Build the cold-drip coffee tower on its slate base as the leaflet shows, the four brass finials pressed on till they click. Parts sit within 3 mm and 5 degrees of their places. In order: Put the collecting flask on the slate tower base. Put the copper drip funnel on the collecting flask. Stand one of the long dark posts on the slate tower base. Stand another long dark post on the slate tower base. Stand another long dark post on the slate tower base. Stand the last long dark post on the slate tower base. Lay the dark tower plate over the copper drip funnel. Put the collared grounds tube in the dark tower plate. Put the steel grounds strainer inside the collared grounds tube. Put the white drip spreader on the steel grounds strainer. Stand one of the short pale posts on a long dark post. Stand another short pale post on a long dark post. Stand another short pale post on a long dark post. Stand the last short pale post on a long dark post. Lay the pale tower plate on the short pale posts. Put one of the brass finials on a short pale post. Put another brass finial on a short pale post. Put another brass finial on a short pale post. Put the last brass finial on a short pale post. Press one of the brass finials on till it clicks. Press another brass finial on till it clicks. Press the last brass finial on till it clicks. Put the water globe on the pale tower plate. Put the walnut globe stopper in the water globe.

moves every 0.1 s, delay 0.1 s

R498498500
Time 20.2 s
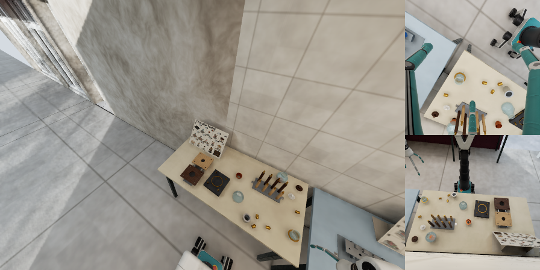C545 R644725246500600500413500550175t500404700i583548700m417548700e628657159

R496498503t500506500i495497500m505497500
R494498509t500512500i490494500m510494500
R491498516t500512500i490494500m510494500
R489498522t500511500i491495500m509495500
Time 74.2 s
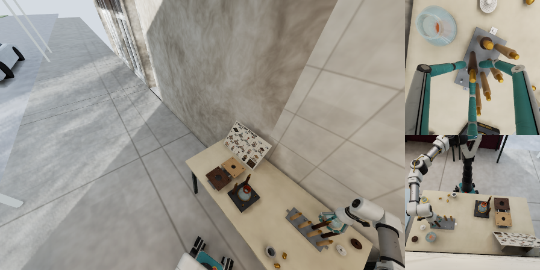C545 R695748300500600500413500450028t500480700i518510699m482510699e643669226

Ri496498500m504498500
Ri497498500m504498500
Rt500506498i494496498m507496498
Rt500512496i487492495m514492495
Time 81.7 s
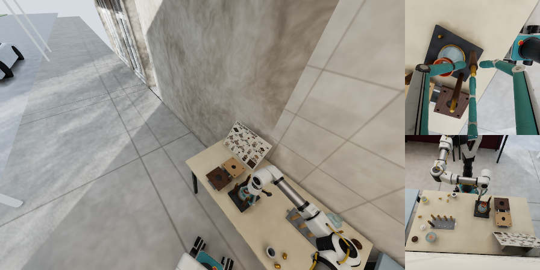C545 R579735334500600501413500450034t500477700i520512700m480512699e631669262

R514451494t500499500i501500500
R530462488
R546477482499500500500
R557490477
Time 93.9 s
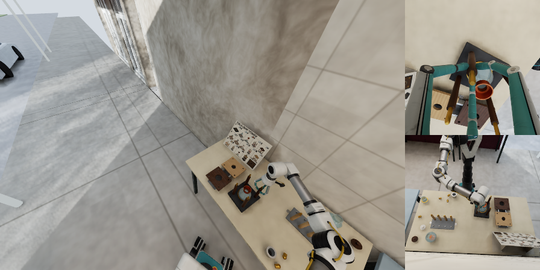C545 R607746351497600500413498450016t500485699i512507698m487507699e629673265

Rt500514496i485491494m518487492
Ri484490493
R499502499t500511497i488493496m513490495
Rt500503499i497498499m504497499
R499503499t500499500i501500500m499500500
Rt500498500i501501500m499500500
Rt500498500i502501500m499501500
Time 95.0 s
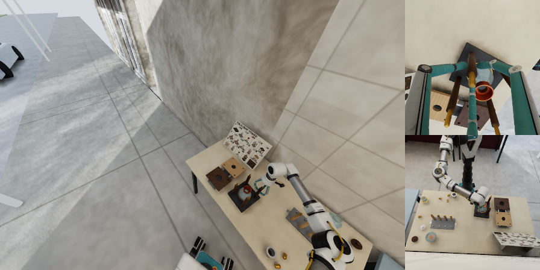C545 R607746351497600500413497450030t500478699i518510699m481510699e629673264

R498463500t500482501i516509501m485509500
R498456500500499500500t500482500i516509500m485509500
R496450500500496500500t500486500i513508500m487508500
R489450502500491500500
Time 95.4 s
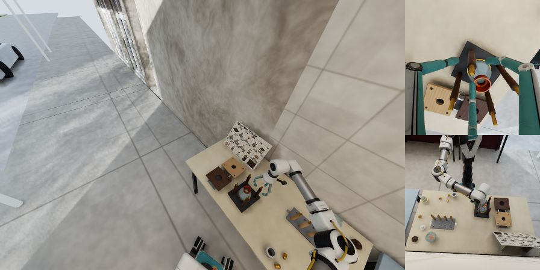C545 R606734351497600500414498450075t500454699i538521699m463522699e630667265

R471460508500486500500m496502500
R453475514500483499500
R440488519500483499500
R436496520500484499500
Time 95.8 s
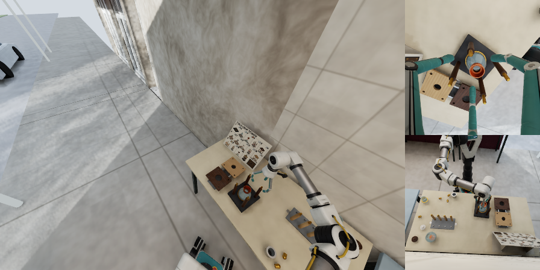C545 R596722354498600500423498437087t500450700i543525700m457525699e624662272

R436500519500484500500
R436502519500485500500
R436503519501485500500
R436504519501485500500
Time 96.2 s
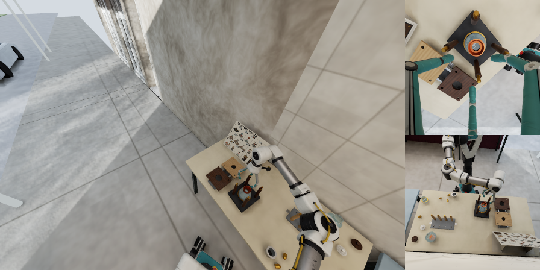C545 R575722361498600499436498423087t500450700i543525700m457525699e614662284

R437507519501484500500
R438511519500483500500
R440519518501482499500
R443527517501481499500
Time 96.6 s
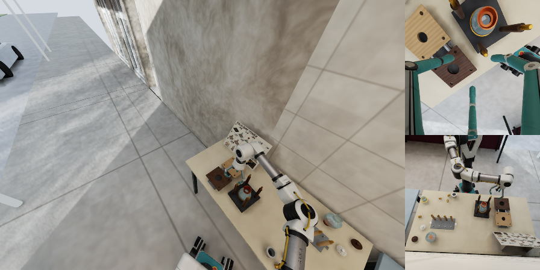C545 R554726367499600499452498412087t500450700i543525700m457525699e600663294

R452538514501480499500
R462548510501480500500
R477556506501482500500
R488560503501483500500
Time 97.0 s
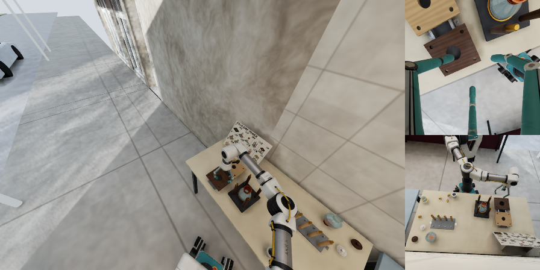C546 R539740372500600499474499403087t500450700i543525700m457525699e589670299

R495562500501485500500
R498561499501486500500
R498551499501489500500
R499539499501492500500
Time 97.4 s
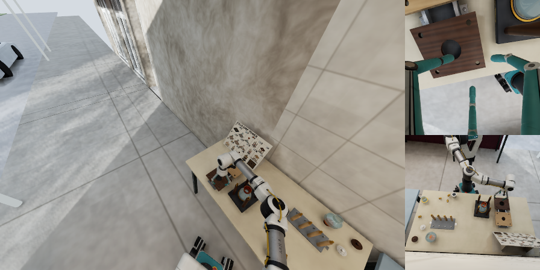C546 R537761372500600499492499400087t500450700i543525700m457525699e586680298

R499522500
hold
hold
hold
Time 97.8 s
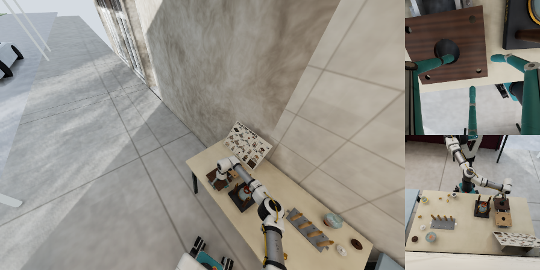C546 R537769372500600500497500400087t500450700i543525700m457525699e585683298

hold
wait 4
R499505499
R500512499500500499500
R500517498
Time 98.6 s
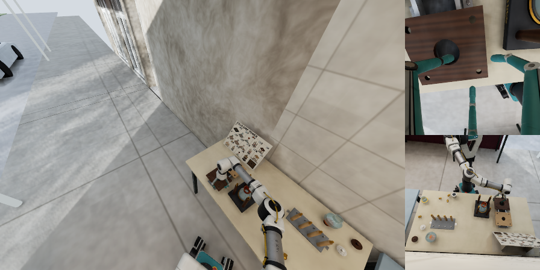C545 R537771372500600500497500400087t500450700i543525700m457525699e585684298

R499516499
R498510500
R498505500
hold
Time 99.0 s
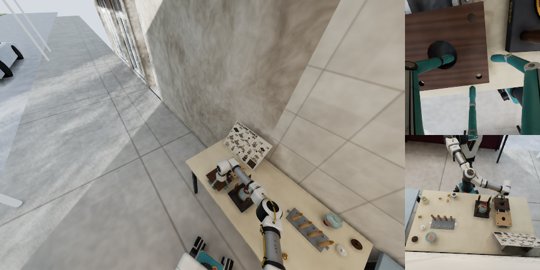C546 R537776372500600500497500400087t500450700i543525700m457525699e583686298

R499499499
hold
Rt500503500i498498500m502499500
Rt500508500i493496500m507496500
Rt500512500i490494500m510494500
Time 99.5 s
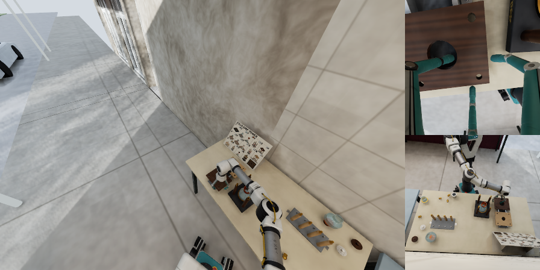C546 R537776372500600500497500400081t500453700i541523700m459524699e583686298

Rt500504500i495497500m505497500
Rt500510498i487492498m513492498
Rt500519496i476486494m524486494
R499497499t500525494i470482491m530482491
R499486499500503500500i471482492m529483492
R499472499500508500500t500523495m529482492
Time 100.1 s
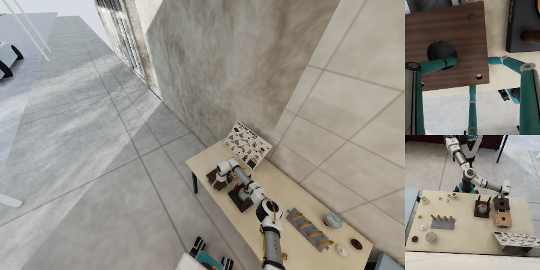C546 R537776372500600500497500400068t500460699i534521699m465521699e584686298

R498454500500516500500
R499441500500522500500m528481492
R502434501500527500500
R506433501500529500500
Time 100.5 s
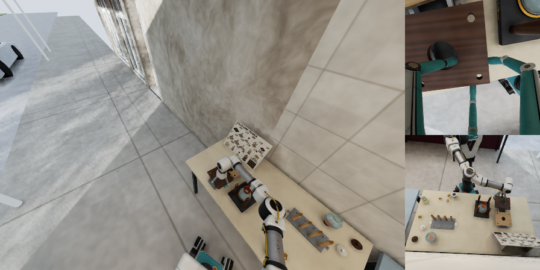C546 R537761372500600500478500402068t500460699i534521699m466521699e587677298

R514435504500531500500
R524439506500531500500
R536445509500531499500
R544452508500531499500
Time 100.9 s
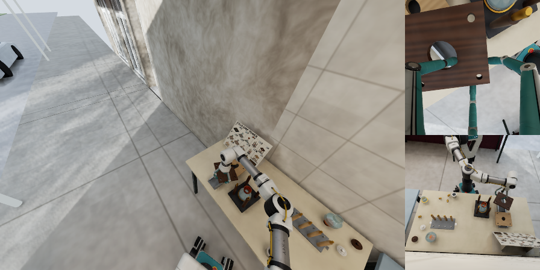C546 R543739374500600500444500417068t500460699i534521699m465521699e592667298

R547456502500532499500
R547457492500533500500
R540457476500532500500
R531459462500532500500
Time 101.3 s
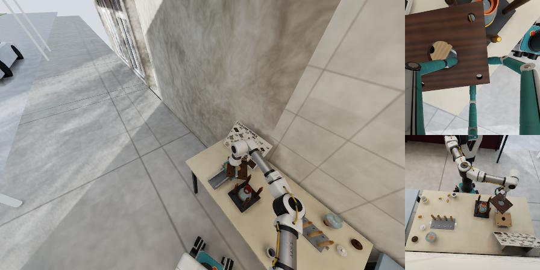C546 R560724374500600499417499444068t500460699i534521699m465521699e601660293

R523467453500533499500
R518480451499535499500
R511506462499534499500i472481492m528480492e528516475
R506530476499532500500e517526484
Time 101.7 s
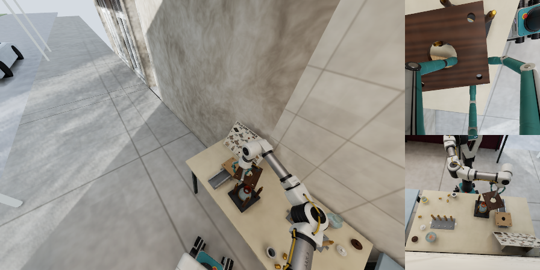C545 R568714359500600500402500482068t500460699i534521699m465521699e615659283

R500542490499524500500
R498538497499516500500
R498523499
hold
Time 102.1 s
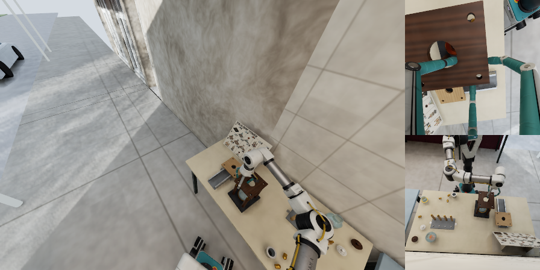C545 R569727355499600499400499509068t500459699i534520699m465521699e616667281

R499501499500501499500
hold
hold
R498498499
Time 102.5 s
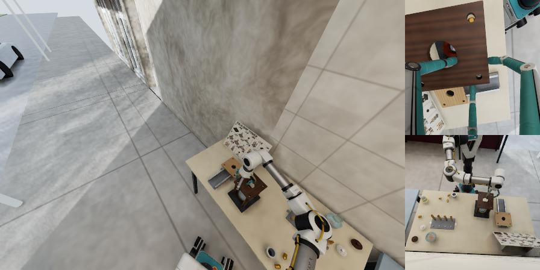C545 R569729355499600499401500511068t500459699i534520699m465521699e616667281

R497499500500500498500
R496500500501501498500i473480492m527480492
R496502500
R497503499
R499505499500500499500
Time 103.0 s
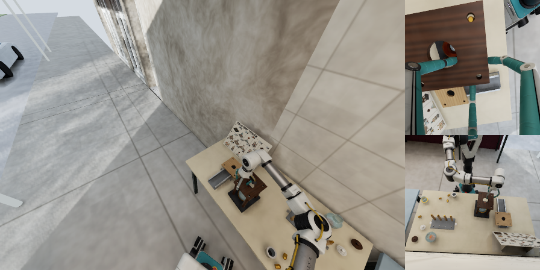C545 R569730355501600500401501512068t500459699i535520699m465520699e616667281

R499505500
R499505500
R498505499
R498505499
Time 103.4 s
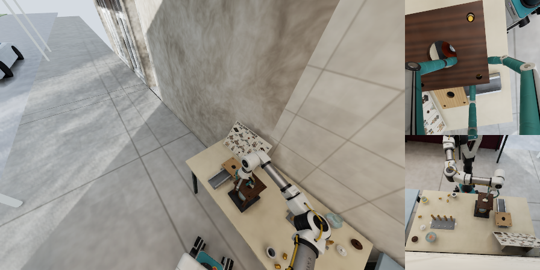C545 R569733355501600500401501512068t500459699i535520699m465520699e616669281

R498505499
R499505500
R499505499
R499505499
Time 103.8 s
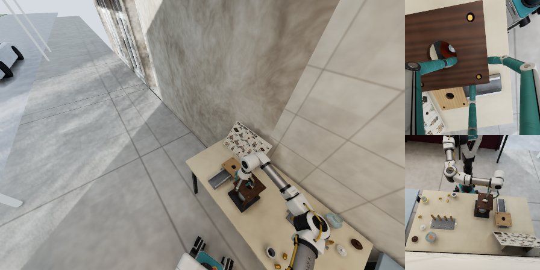C545 R569735355501600500401501512068t500459699i535520699m465520699e616670281

R499505499
R498505500
R498505500
R498505500
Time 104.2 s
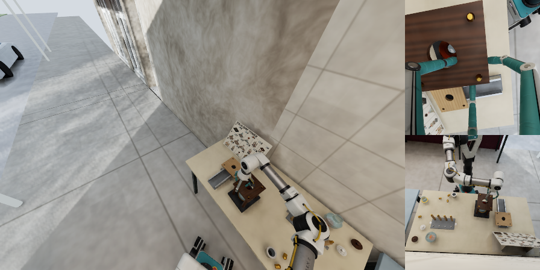C545 R569737355501600500401501512068t500459699i535520699m465520699e616671281

R499505499
R499505499m526479492
R499505499
R498505500
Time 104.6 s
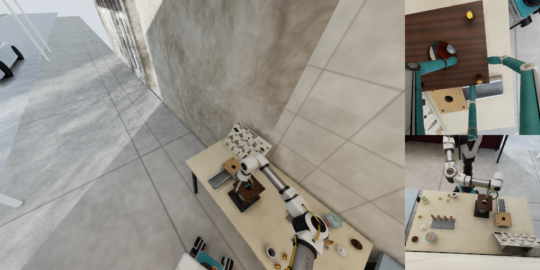C545 R569740355501600500401501512068t500459699i534520699m465520699e616672280

R498504500
hold
R499498500
Rt500524496i474482493m526481493
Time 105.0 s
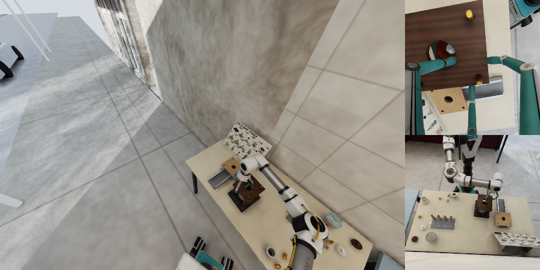C545 R569741356501600500401501512068t500458699i534519699m465519699e616672281

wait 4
R499499499t500523496i476482493m525482493
R499500499500500500500t500511499i488491498m512491498
Rt500499500i500500501m500500501
Ri501501500m499500500
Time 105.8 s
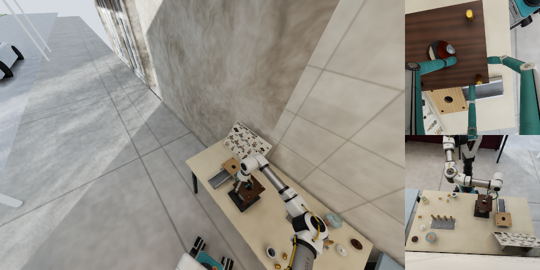C545 R569740355501600500401501512070t500457699i535519699m464519699e616672281

Rt500499500i501501500m499501500
Rt500499500i501501500m499501500
R498496499t500497500i502501500m498501500
R498487499t500493500i508504500m493504500
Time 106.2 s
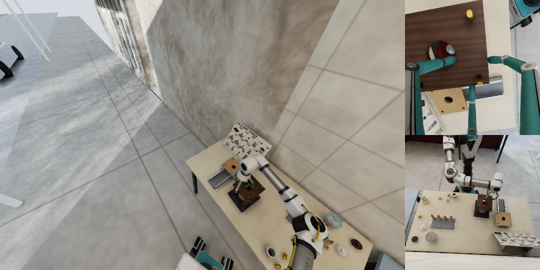C545 R569741355501600500401501512075t500455699i537521699m462521699e616672280

R498476500t500495500i507504500m494504500
R499462500
R499453500
R499454500
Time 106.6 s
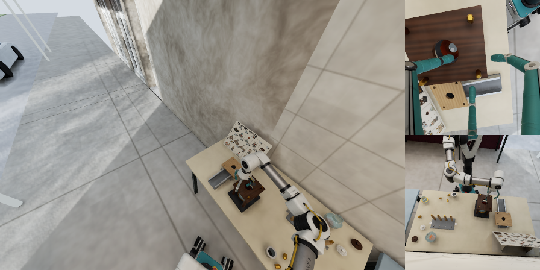C545 R569730355501600500401501512087t500450699i544525699m457525699e616667281

R498462500
R498477499
hold
hold
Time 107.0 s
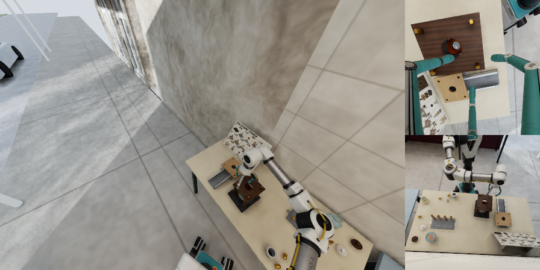C545 R569721355501600500401501512088t500450699i544525699m457525699e616663282

hold
hold
B500500496
B500500485
B501500469
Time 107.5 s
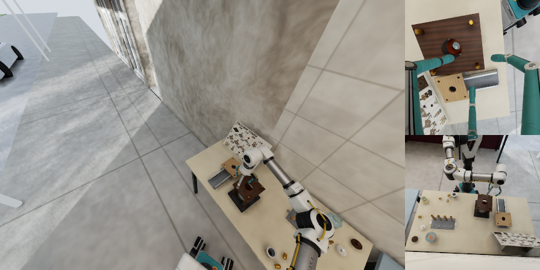C545 R569721355501600500401501511088t500450699i544525699m457525699e617662280

B501500454
B501500442
B501500434
B501500430
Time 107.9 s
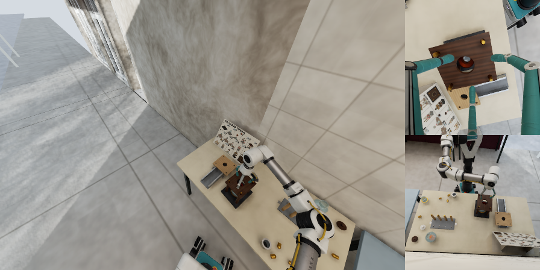C546 R569721355501600500401501512088t500450699i544525699m457525699e618662278

B500500432
B500500438
B501500447
B501500460
